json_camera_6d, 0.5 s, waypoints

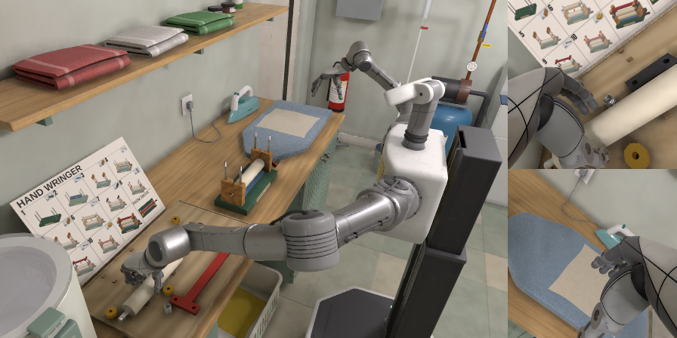R 335 -335 1718, -2 84 54, -93 -21 29, 104, tips 9 -10 133, 25 112 135, 7 113 135, -11 113 131. L -295 315 1034, -3 84 54, 90 25 -34, 60, tips 13 -14 134, 25 -89 136, 7 -90 135, -11 -44 71. Base. Camera 1747, 3 -84 -54
{"right": {"position": [0.335, -0.335, 1.718], "rotation": [-0.355, 0.499, -0.791, -0.935, -0.212, 0.286], "gripper": 0.104, "thumb": [0.009, -0.010, 0.133], "index": [0.025, 0.112, 0.135], "middle": [0.007, 0.113, 0.135], "ring": [-0.011, 0.113, 0.131]}, "left": {"position": [-0.295, 0.315, 1.034], "rotation": [0.426, -0.482, 0.766, 0.904, 0.253, -0.344], "gripper": 0.060, "thumb": [0.013, -0.014, 0.134], "index": [0.025, -0.089, 0.136], "middle": [0.007, -0.090, 0.135], "ring": [-0.011, -0.044, 0.071]}, "base": [0.000, 0.000, 0.000]}

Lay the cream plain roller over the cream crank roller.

{"right": {"position": [0.335, -0.335, 1.718], "rotation": [-0.355, 0.499, -0.791, -0.935, -0.212, 0.285], "gripper": 0.104, "thumb": [0.009, -0.010, 0.133], "index": [0.025, 0.112, 0.135], "middle": [0.007, 0.113, 0.135], "ring": [-0.011, 0.113, 0.131]}, "left": {"position": [-0.295, 0.328, 1.042], "rotation": [0.425, -0.482, 0.766, 0.905, 0.253, -0.342], "gripper": 0.058, "thumb": [0.012, -0.014, 0.134], "index": [0.025, -0.087, 0.136], "middle": [0.007, -0.087, 0.135], "ring": [-0.011, -0.044, 0.071]}, "base": [0.000, 0.000, 0.000]}
